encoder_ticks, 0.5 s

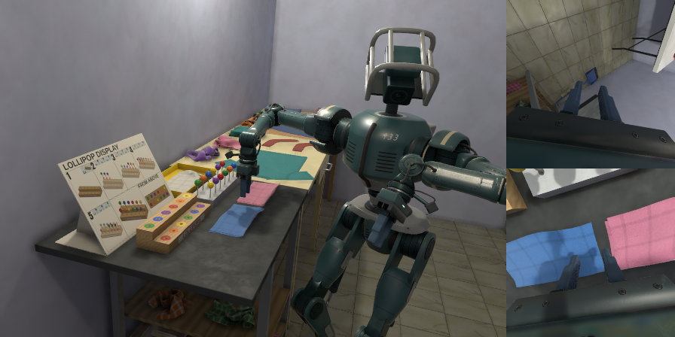R joints 95 101 -106 130 -98 80 90, 285 -406 67, 3 1 -100, -87 -49 -3, 39. L joints 95 65 -90 141 62 -83 -12, 409 217 182, 57 0 -82, 82 1 57, 28. Torso joints 353. Base. Camera 1264 635 659, -66 -68 -33, -73 68 7
3129,3194,841,3522,932,2963,3077,39,3133,2792,1028,3651,2749,1103,1908,28,353,0,0,2048

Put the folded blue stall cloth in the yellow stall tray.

3065,3154,781,3512,860,2855,3124,39,3133,2792,1028,3652,2748,1104,1908,28,353,0,0,2048
